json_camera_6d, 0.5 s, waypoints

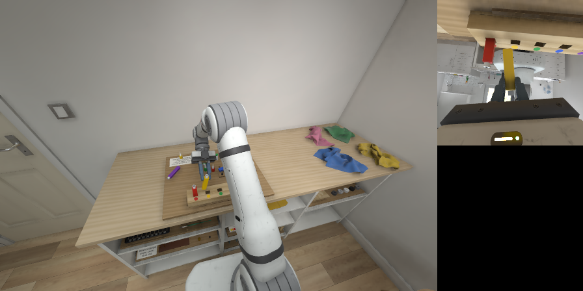R -58 144 657, 15 92 -36, 95 -3 32, 21. Base. Camera 679, 0 -79 -62
{"arm": {"position": [-0.058, 0.144, 0.657], "rotation": [-0.284, 0.391, 0.876, 0.948, -0.026, 0.319], "gripper": 0.021}, "base": [0.000, 0.000, 0.000]}

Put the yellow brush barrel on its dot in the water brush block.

{"arm": {"position": [-0.056, 0.156, 0.665], "rotation": [-0.104, 0.455, 0.885, 0.972, -0.143, 0.188], "gripper": 0.017}, "base": [0.000, 0.000, 0.000]}
